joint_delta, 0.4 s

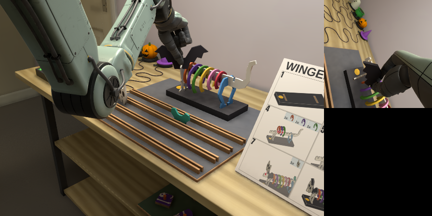R joints -47 19 99 -11 -71 -14, 547 442 169, 34 -10 -93, 58 80 13, 0, tips 19 48 149, 22 67 150, 8 53 77, -13 51 67. Torso joints 668. Base. Camera 108 -402 464, 36 82 -44, 91 -41 -1

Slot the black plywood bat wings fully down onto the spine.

R547547467668494303500t502515495i503485495m500500500r500501499 B500500500
